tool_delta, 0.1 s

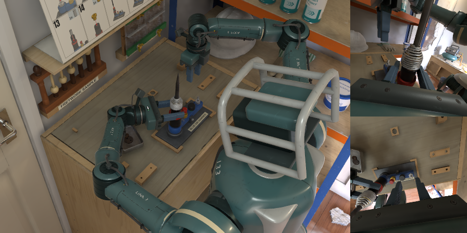R 103 1028 1070, 1 100 -1, 60 0 80, 36. L 51 1072 950, 95 9 30, 30 -1 -95, 46. Base. Camera 2101, 3 76 65, 100 -4 0

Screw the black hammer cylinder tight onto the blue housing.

R500499500 L501498500532500497501 B500500500
